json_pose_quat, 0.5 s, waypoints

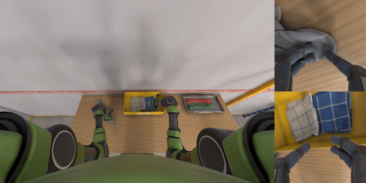R 443 -131 173, 21 25 -94, -9 -96 -28, 39, tips 0 -29 146, 12 28 147, -12 28 147. L 352 279 17, 2 2 -100, -57 -82 -3, 22, tips 0 20 145, 12 -20 146, -12 -20 146. Base. Head 0 58. Camera 101 0 978, 53 0 -85, 0 -100 0
{"right": {"position": [0.443, -0.131, 0.173], "rotation": [0.134, -0.984, 0.060, -0.100], "gripper": 0.039, "thumb": [0.000, -0.029, 0.146], "index": [0.012, 0.028, 0.147], "middle": [-0.012, 0.028, 0.147]}, "left": {"position": [0.352, 0.279, 0.017], "rotation": [0.015, -0.955, 0.296, -0.005], "gripper": 0.022, "thumb": [0.000, 0.020, 0.145], "index": [0.012, -0.020, 0.146], "middle": [-0.012, -0.020, 0.146]}, "base": [0.000, 0.000, 0.000], "head": [-0.001, 1.014]}

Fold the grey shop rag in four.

{"right": {"position": [0.444, -0.131, 0.173], "thumb": [0.000, -0.028, 0.146]}, "left": {"position": [0.349, 0.277, 0.014], "rotation": [0.014, -0.955, 0.296, -0.005], "gripper": 0.000, "thumb": [0.000, 0.000, 0.137], "index": [0.012, -0.003, 0.141], "middle": [-0.012, -0.006, 0.141]}}
